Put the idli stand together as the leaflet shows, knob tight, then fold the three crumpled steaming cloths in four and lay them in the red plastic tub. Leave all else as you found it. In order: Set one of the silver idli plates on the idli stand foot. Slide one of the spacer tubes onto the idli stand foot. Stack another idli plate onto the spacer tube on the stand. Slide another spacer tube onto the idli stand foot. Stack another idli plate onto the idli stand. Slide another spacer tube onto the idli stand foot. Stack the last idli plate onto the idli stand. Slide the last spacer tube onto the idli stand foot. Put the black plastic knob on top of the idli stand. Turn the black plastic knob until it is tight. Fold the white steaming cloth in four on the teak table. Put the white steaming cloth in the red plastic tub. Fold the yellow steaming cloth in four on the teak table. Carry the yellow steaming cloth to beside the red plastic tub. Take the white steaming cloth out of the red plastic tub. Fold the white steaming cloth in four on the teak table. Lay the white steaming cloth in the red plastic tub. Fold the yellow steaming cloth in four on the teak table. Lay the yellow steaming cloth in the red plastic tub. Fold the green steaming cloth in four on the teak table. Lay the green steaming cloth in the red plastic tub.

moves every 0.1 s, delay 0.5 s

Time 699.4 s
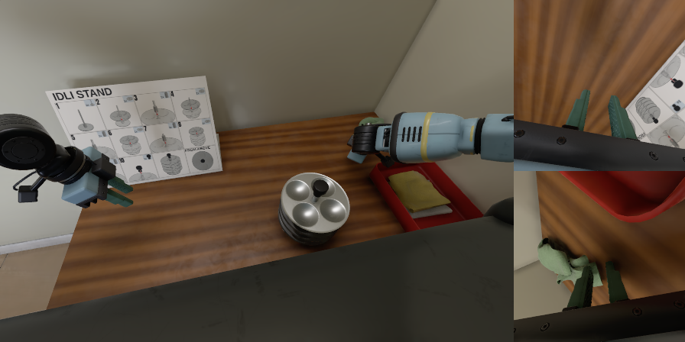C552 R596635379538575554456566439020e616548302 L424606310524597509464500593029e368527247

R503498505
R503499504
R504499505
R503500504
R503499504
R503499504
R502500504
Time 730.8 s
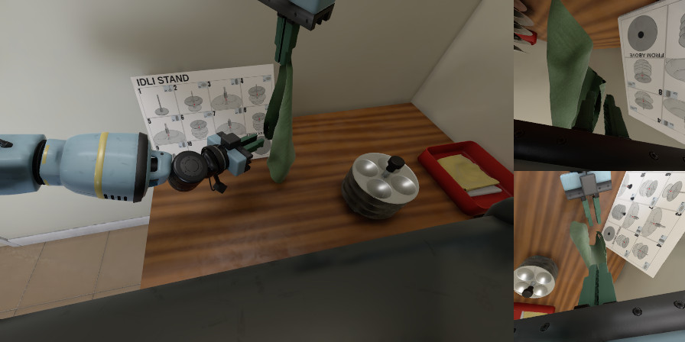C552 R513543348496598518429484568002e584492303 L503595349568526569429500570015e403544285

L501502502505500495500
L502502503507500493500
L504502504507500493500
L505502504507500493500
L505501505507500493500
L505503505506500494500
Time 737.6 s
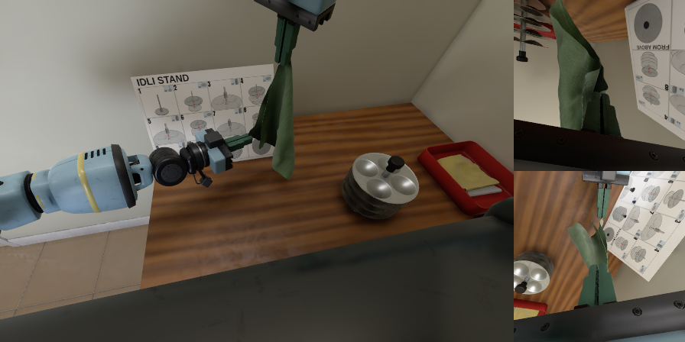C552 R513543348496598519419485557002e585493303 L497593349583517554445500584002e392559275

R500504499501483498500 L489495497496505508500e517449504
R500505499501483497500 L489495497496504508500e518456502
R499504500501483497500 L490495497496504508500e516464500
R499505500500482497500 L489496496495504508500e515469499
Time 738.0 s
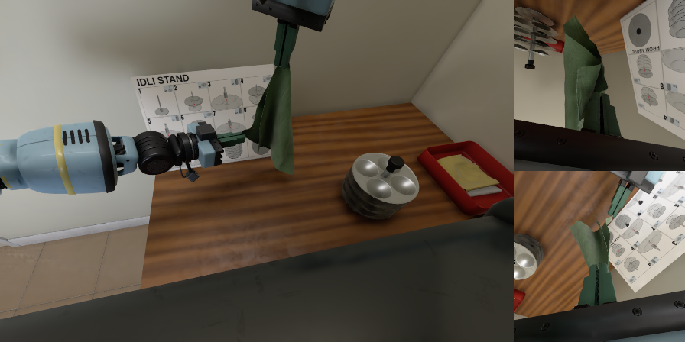C552 R512545348495598518407489534002e585495305 L492591348583529548450499587002e393536279

R500504500500482498500 L489495496495504508500e516470498
R500505500501482499500 L490494496496504508500e515473497
R500505500501483499500 L490493497497503508500e513475495
R499506500500483499500 L489495497497503509500e509481495
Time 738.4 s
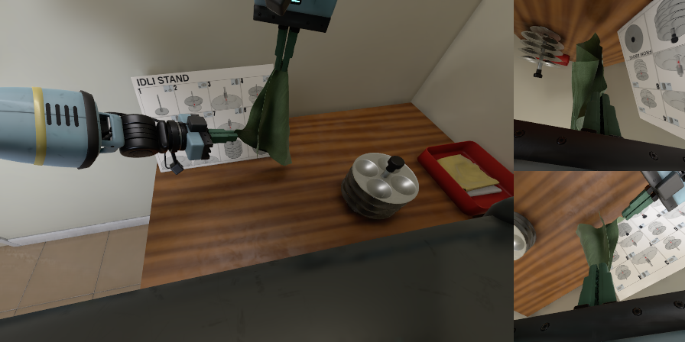C552 R512547348494598518401492508002e586497306 L486589346582542540457499590002e400517280

R499506500500482499500 L489495496497503509500e503486494
R499506500500483499500 L490493497497503508500e500489494
R499507499500483499500 L490493497497503508500e500490494
R499507500501483499500 L489494496497503508500e502490495
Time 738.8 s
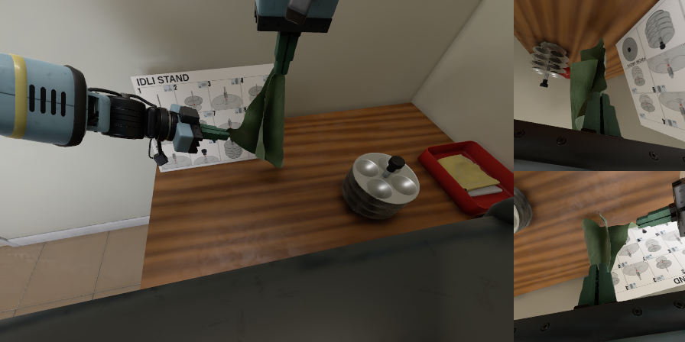C552 R512548348492598516402495481002e587500307 L482587345578554532462500593002e406505278

R500508500501482499500 L489495496497502509500e504489495
R500506500501482500500 L490493497497502509500e504489495
R500509499500483499500 L490494496497503509500e504491496
R500508500500483499500 L490493496497503508500e504491496
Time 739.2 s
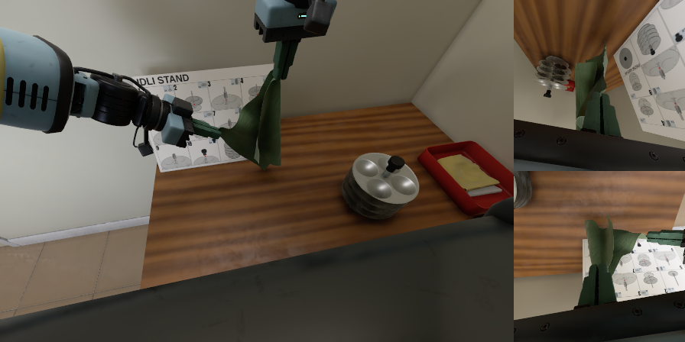C552 R512551348489599513410496456002e588503308 L477584343572564526466499594002e407500276

R499508500500482499500 L489494497497503508500e504492496
R499509499500482500500 L490495497497503509500e504493497
R499509499501483500500 L490494497497502509500e504493497
R500508500501483501500 L491493497498502509500e506491496
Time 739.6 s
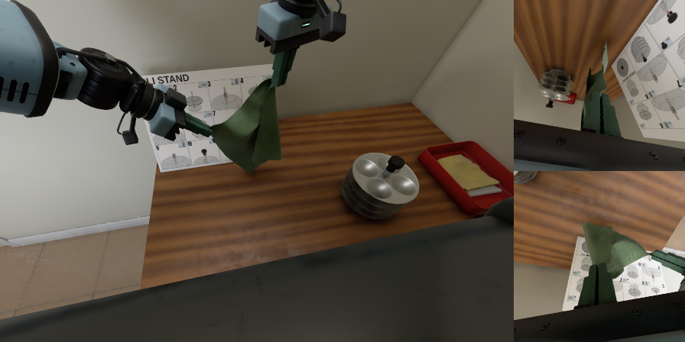C552 R512554348487598511426498433002e589506309 L472581341564574521470499595002e408495273

R500511500500482501500 L490496496498502509500e506493497
R499509500501483501500 L490494497498501508500e505493497
R499509500501483501500 L490493498498501508500e506493497
R499510499501482501500 L491494497498502509500e508493498
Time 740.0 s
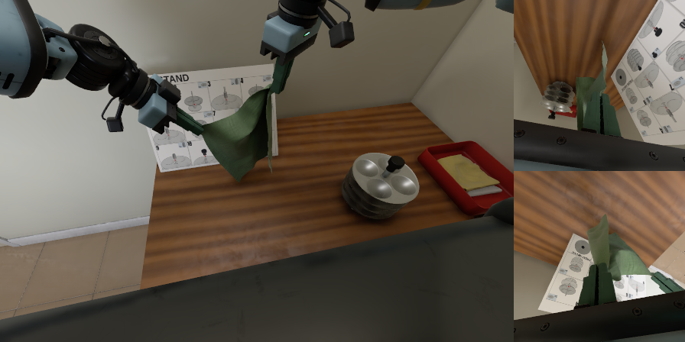C552 R511558348485599507447498415002e590510311 L468579340554583515474500597002e410492272

R499512499501482501500 L491495497498502509500e507494498
R499510500501483501500 L491494498498501509500e507494498
R499512500500483501500 L491495497498501509500e507495499
R499510500501485501500 L492494498498501507500e506496499
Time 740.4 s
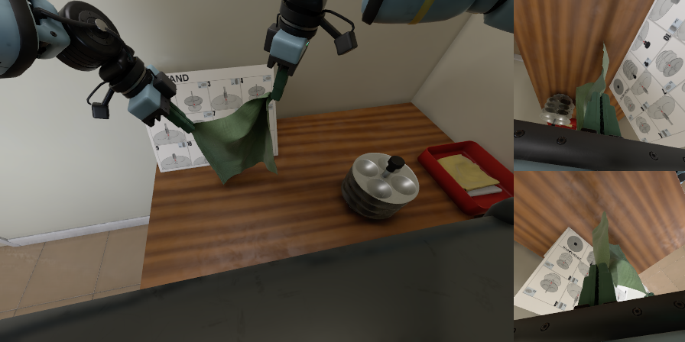C552 R511562348482598504471499404002e591514312 L463576339543590511476500597002e412489270

R499509500501487501500 L493495498498501506500e504497499
R500508500500490500500 L494498498499501506500e502499500
R500505500500492500500 L496497499499501504500e501499500
Le500501501
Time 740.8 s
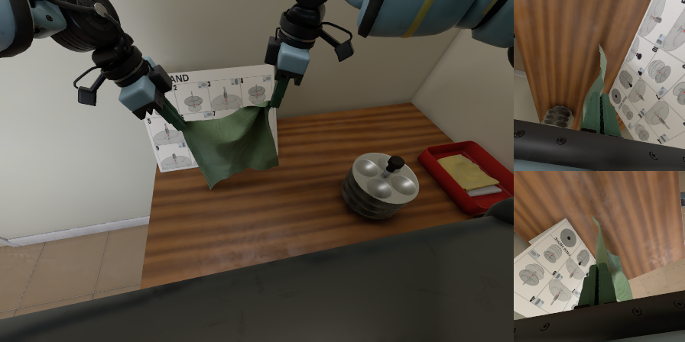C552 R511567347480598500498499400002e591518313 L459574337531595507479500598002e415486270

hold
hold
hold
hold
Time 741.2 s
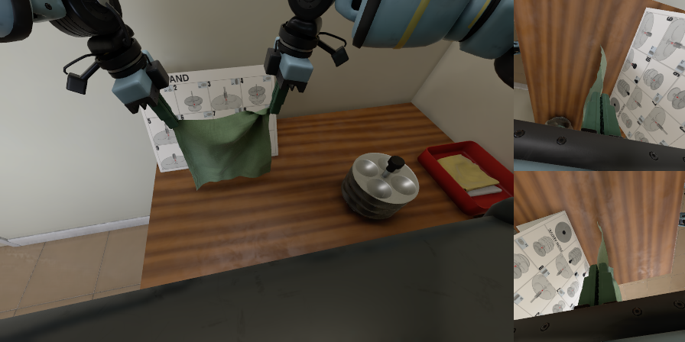C552 R511571347479598496517500401002e591521314 L456572337522598505480500598002e416485269

hold
hold
hold
hold
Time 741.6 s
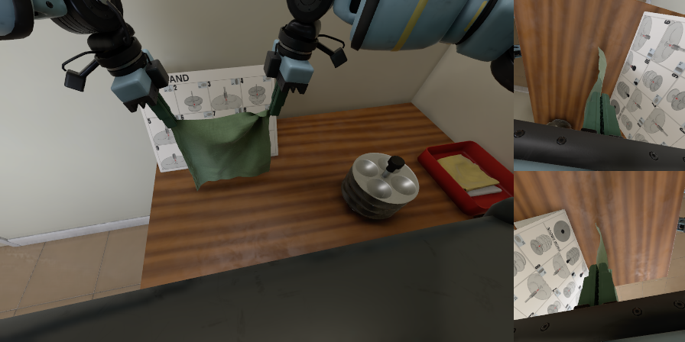C552 R511571347479598496519500402002e591521314 L456571337521598504480500598002e416486269

hold
hold
hold
R501506499500499500500 L499506499500500501500
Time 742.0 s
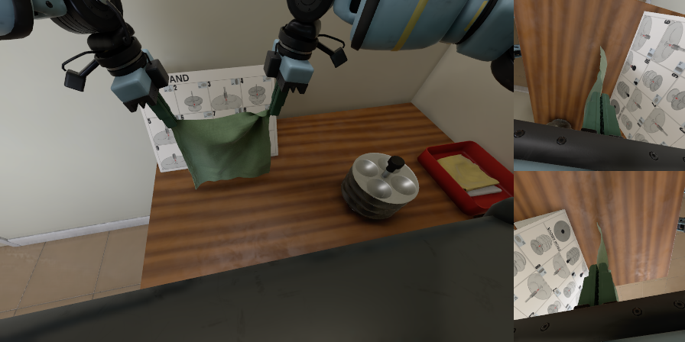C552 R511571347479598496519500402002e591521314 L456571337521598504480500598002e416486269

R502512498 L498512497500501501500e494506503
R503517497 L498516495500502501500e488510503
R503518494 L499517493e487510502
R503519488500499500500 L501519488500502500500e487509501
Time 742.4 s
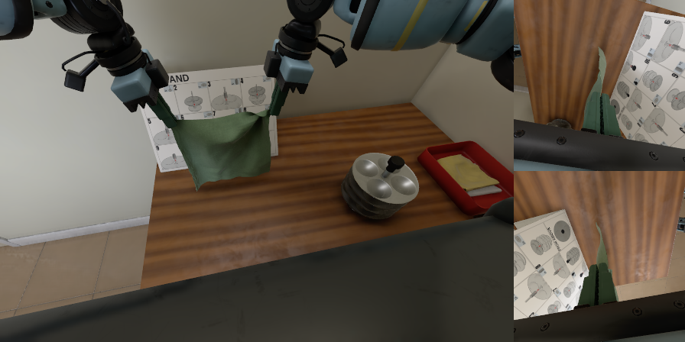C552 R511571347479598496519500402002e591521314 L456571337521598504480500598002e416486270

R504517484 L503517485500503500500e488507500
R504517483 L503517483500503500500e487508500
R504517482 L504517482500503500500e487509500
R503516482 L504517483500503500500e488509500
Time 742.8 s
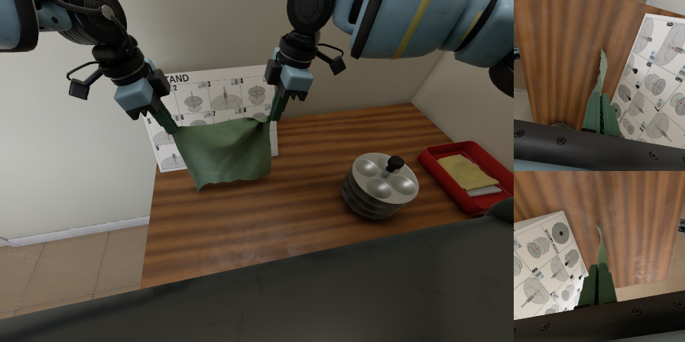C552 R511577346480598496520500402002e593524314 L455577335520598504482500598002e413489271

R503515482 L503516482500503500500e488510500
R503515482 L503515482500504500500e488510500
R504516481 L503516481500504500500e489510500
R504514481 L504514481500503500500e489510500
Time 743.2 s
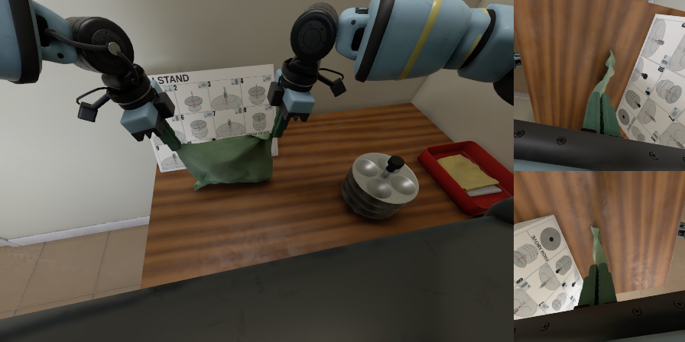C552 R513585340479598496521500402002e597527313 L456585328520598503486500599002e407493271

R504514480 L504515480499503500500e490511501
R503512481 L504513481500504500500e490510500
R504514480 L504514480500503500500e490511500
R504513479 L504513480500503500500e490512500
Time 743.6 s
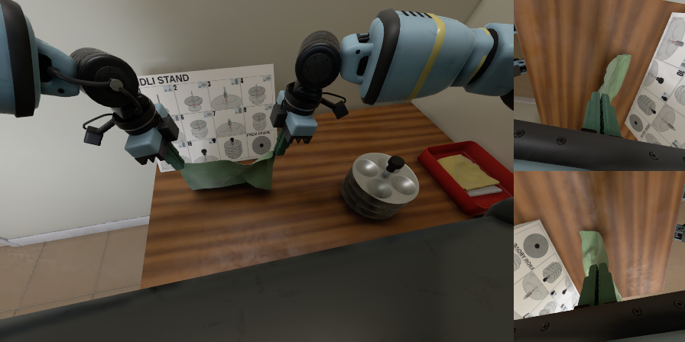C552 R515592331479598496521500402002e601529312 L458592320520598502491500600002e402497271

R504512479 L504512479500503500500
R504511479 L504511479500503500500
R504511479e504501498 L504511479500504500500
R505511479 L504511479499504500500
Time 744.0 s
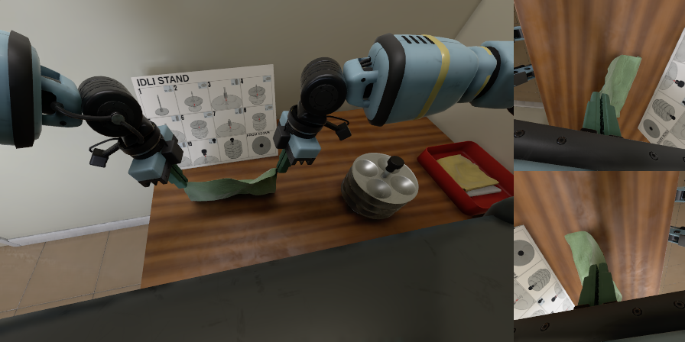C552 R516598323479598496521500402002e603531311 L460598311520598501496500600002e398502271

R504510479 L504510479
R504508480 L504509480500502500500e500504502
R504507483 L503507483500502500500e494509501
R502505487 L502505487500502500500e494511501
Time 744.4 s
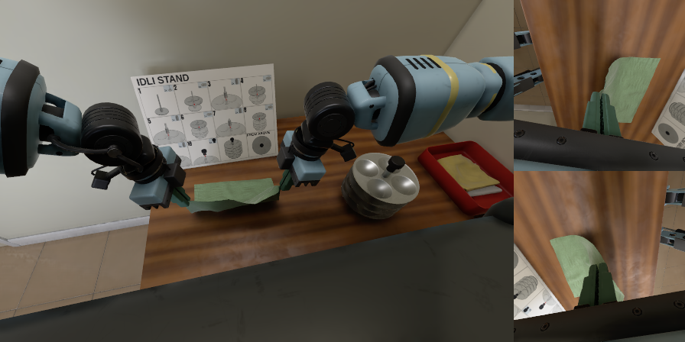C552 R518603313479598496520500402002e606533309 L462603302521598501501499600002e397503271

R501504491 L502504491e496507501
R501502495 L501502495e497503500
Le498503500
hold
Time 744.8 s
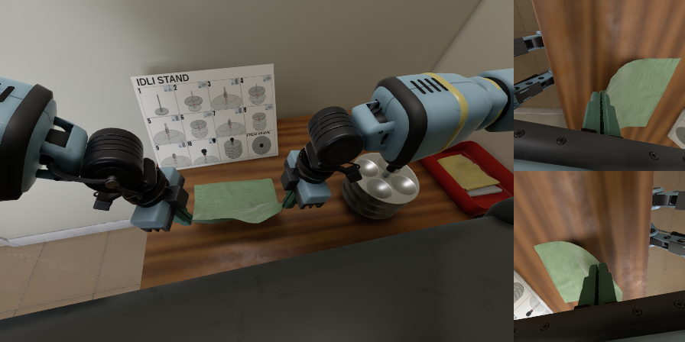C552 R520607305479598496520501402002e607535309 L464607293520598499505500600002e396505272

hold
hold
hold
R502499505498501499500 L498499504499500499500
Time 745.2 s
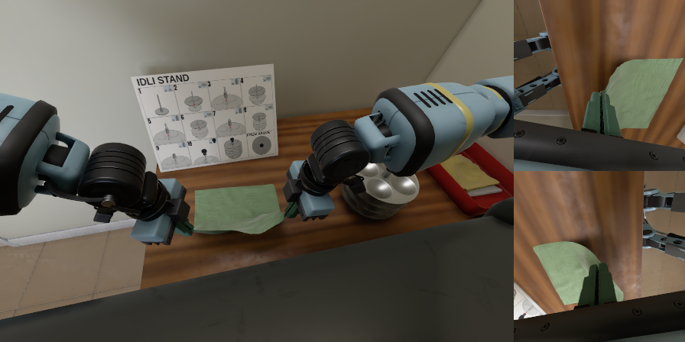C552 R521608301479598496521500402002e607535309 L464608290520598499506500600002e395507272

R504499510497501499500 L495500508497500499500
R503500514496501499500 L493500512496499499500
R501501516495501498500 L493500515496499499500
R499502517494500498500 L494502518495499499500
R497504517494500498500 L495504519494498499500
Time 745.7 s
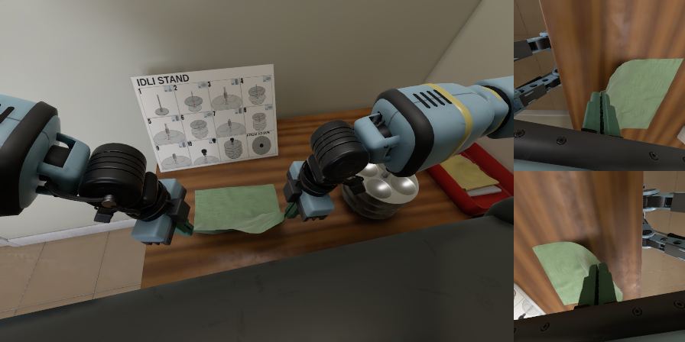C552 R521609301480598496520500402002e607535309 L464609290521598499506500600002e394508272

R496505517494501498500 L496505520494498499500
R496505517495501498500 L497505520495499499500
R496506517495500498500 L497506519495499500500
R496508516495500498500 L497507518495499500500
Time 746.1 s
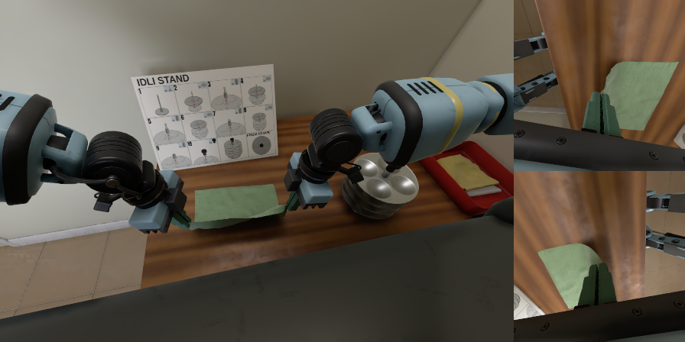C552 R522609308482598489519492402002e607536309 L461609296522597493505506600002e392512272

R497509516495501498500 L497509517495499500500
R497510515495501498500e486504506 L496510517495498500500
R498512515495500498500 L496511517496498499500
R497513515496500498500 L497513517496499499500
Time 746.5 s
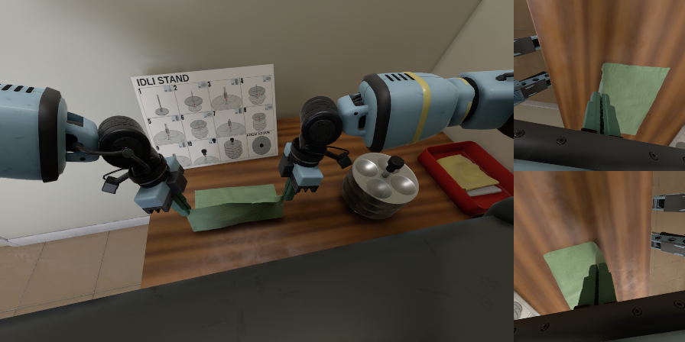C552 R520611315485597481518483403002e602538312 L459611305524596485503515599002e393518275

R497513514496501498500 L497514516495499500500
R498513514495501498500 L497513516495499500500
R497513514496500498500 L497512515496499500500
R497514513496500498500 L497513515496499500500
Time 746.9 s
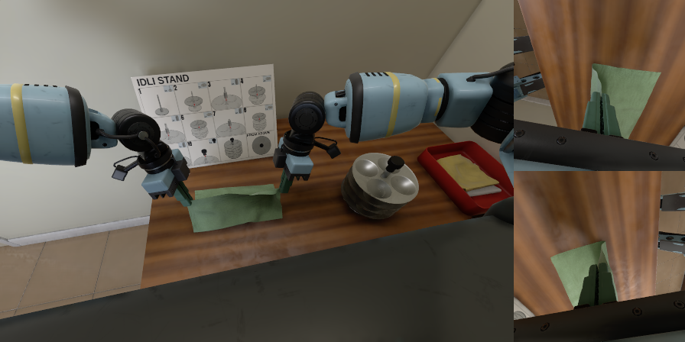C552 R519615322488595473516475405002e595541315 L458615312525594478500522597002e396525279

R498514514496500499500 L497514515496499500500
R498515513496500498500 L497515514496499500500
R498515512496501498500 L497515514496499500500
R498516511496501498500 L498516513497499500500
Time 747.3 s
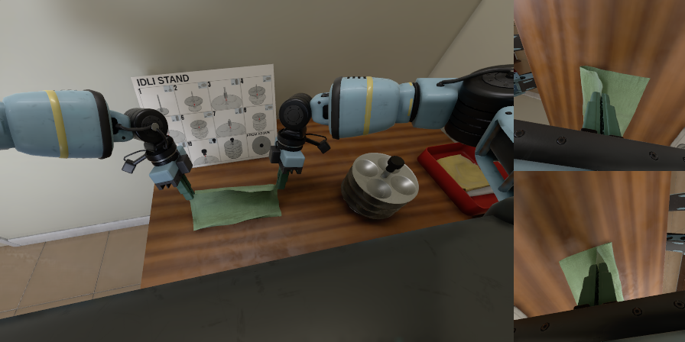C552 R517621328491593466515467407002e589545317 L456621320526592472499530596002e401533283

R498515510497500499500 L498515511497499500500
R498513508498500499500 L498513508
R499511505e488505501 L499511506498499500500
R499508503499500499500e491502501 L499508504
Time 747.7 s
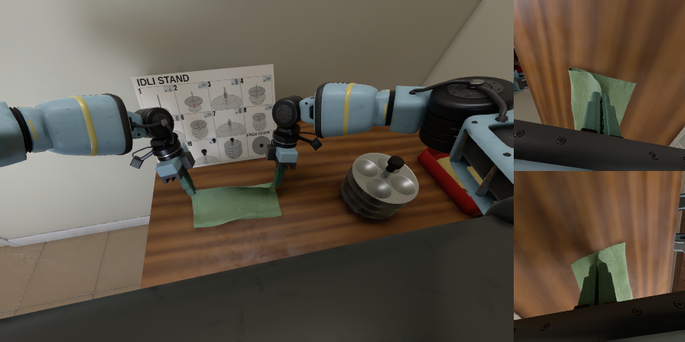C552 R516627334493591460514461409002e581551318 L455627326526590466498536593002e407541287

R500504502 L499504502
hold
hold
hold
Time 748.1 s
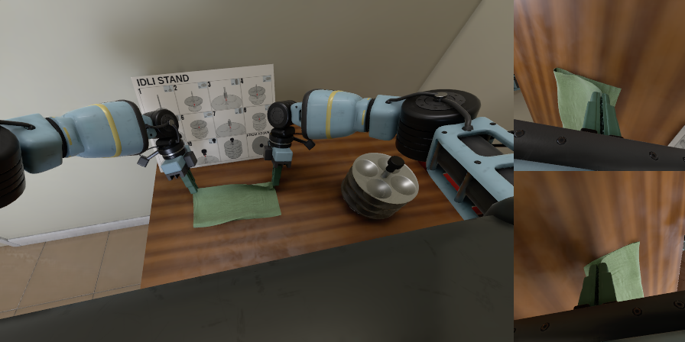C552 R515634338495589455512456411002e574555318 L454633330527589463497540592002e413548289

L500501500
hold
R500500502502500501512 L500500502501500500512
R499500504505500501500 L500500504504500501500
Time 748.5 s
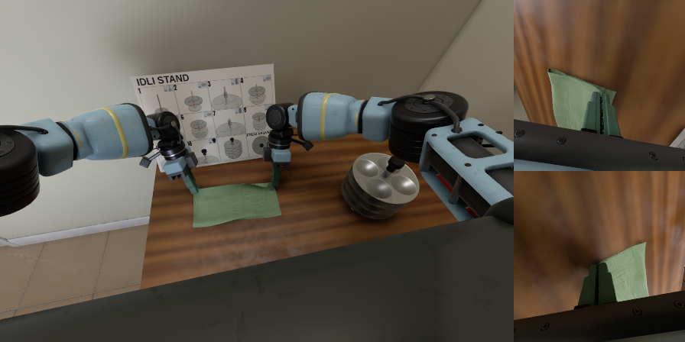C552 R515635338495589455512455411002e573555318 L454635331527588462496540591002e414549289

R499499505507500501516 L499500505506499502509
R499499506508500500500 L498500506507499501500
R499500506508501500500 L498499507508499501500
R498500506508500500500 L499498507508499501500
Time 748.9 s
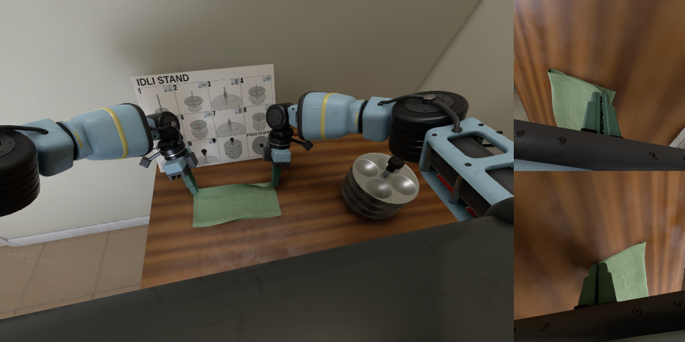C552 R515635338495589455512456411002e574555318 L454635331527589462496540591003e414549289

R499499506508500499500 L499498507508499502500
R499498507509501499500 L498498507508499502500
R499497506508501499503 L498496506508500501504
R499494503507501499500 L499494503507500500500
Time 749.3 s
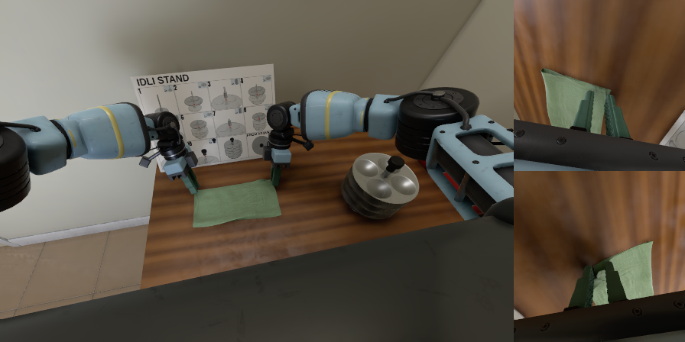C552 R515635341494593465512466407018e576553318 L453635334526592471495531595018e411546288

R499490501506501499500 L497488500506499500503
R500486499506502499500e506484500 L494482497505499500500e488479494
R500484497505503499500 L492480495504499500500
R500485496504504499500 L491481494503500500500
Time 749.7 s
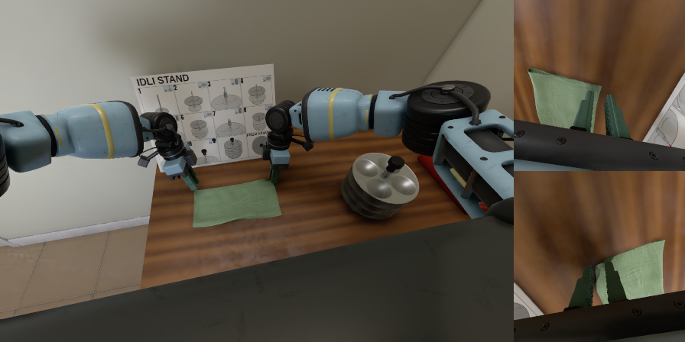C552 R514634344495597477511478403018e578550318 L453634337524596483493519598018e408542287

R500490495503506499500 L491484493502500499500e483490489
R500491496502507499500 L490484494501499499500e483492489
R499493495501508499500 L489485493501499500503
R499494494501508500500 L489487493501499500500
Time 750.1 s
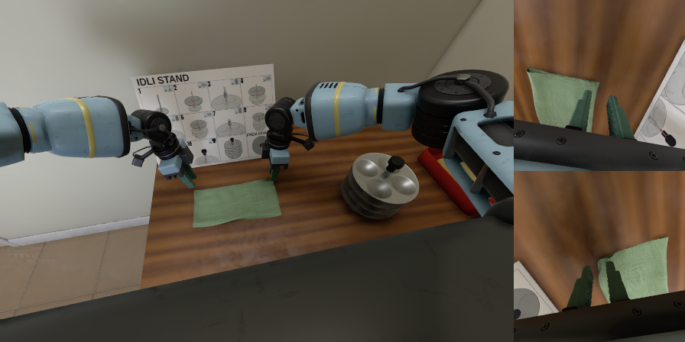C552 R514629344496599487508488401021e581544318 L451628336523597492492510599024e402534284

R500493495502508500500 L488487493
R500494494502508500500 L488488492500499499500
R499495493501508500500 L487489492501499499500
R499495493501509499500 L485489491e482501485
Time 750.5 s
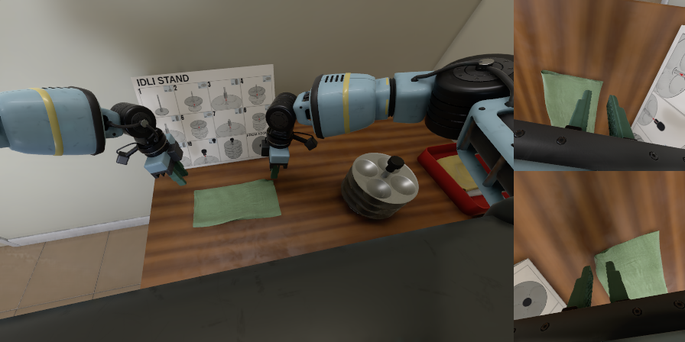C552 R514624342496600492499492400021e583541318 L447620333524597495491507599024e395529279

R499496493501508499500 L485490491e481503483
R499497492501508500500 L484491491501499499503
R500499492501508500500e500494500 L483493491
R500499492501508499500 L482494490501499500500
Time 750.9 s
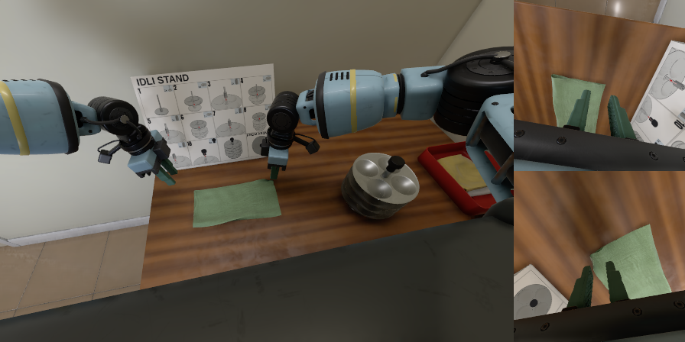C552 R514622339495600495486495401021e585538318 L441615330525597497489506599027e389525274

R499499494501507499500 L486495492
R499499497501503500500
hold
hold
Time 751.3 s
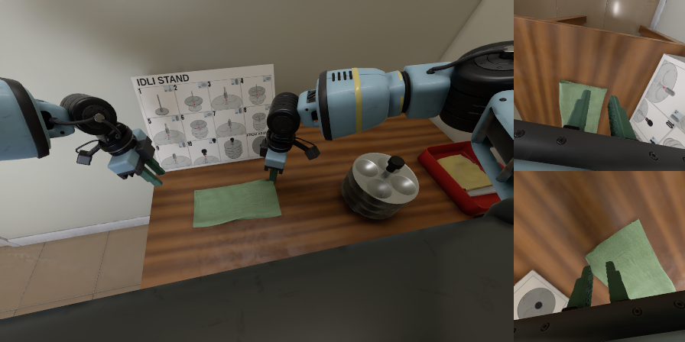C552 R513620336496600497473496404021e585536318 L435610326526597499488504599030e382525267

L500500500
hold
L499500500
L499500500
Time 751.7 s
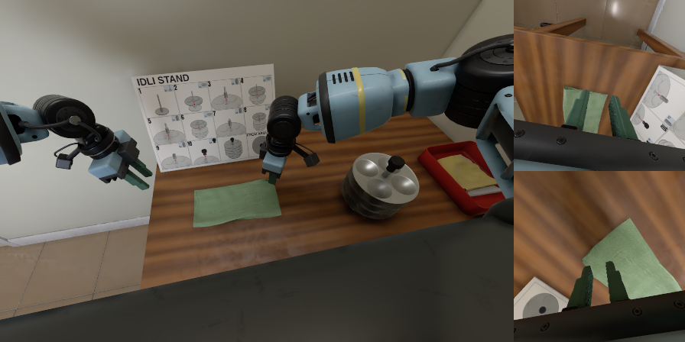C552 R513620334496600499466498406021e585535318 L430609324526597500488503599030e379524264

L499500500
hold
hold
R500501499500504500503 L498500499
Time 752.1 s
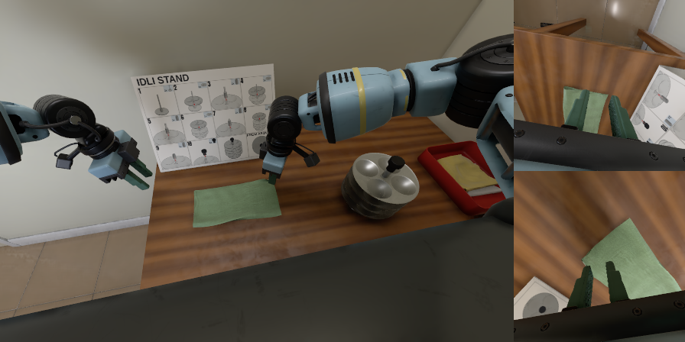C552 R513620334496600499467498406021e585535318 L430609324526597500488504599030e379524263

R500501498499509500505 L496499498
R500501497499512500500 L495498497501499500500
R500501496500514500503 L495498496
R500502496500516500500 L494499495
R501502496499516500503 L492499495501500500500
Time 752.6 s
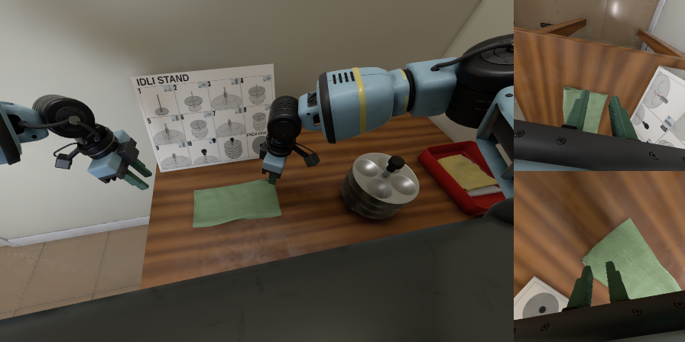C552 R513620334496600499464498407024e585535317 L429609323526597500488504599030e378524263

R500503496499517500500 L492499495
R500503496499517500503e498499500 L493499495501499500500
R500504497499516500500 L492499495e493504491
R500504497499517499503 L492498495501499500500e492503489
